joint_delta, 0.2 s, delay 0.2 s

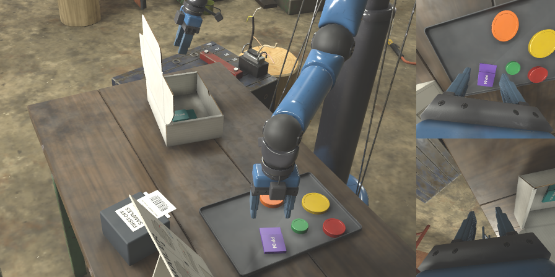R joints -8 -10 111 -3 -83 9, 438 -173 114, 31 0 -95, 1 100 0, 44. L joints 45 23 65 1 -88 29, 428 561 74, 0 -1 -100, -96 27 -1, 66. Torso joints 804. Base. Camera 826 1276 904, -25 -75 -62, -95 30 3

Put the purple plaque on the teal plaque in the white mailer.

R499500500499500501500 L511515474497515509503 B500500500
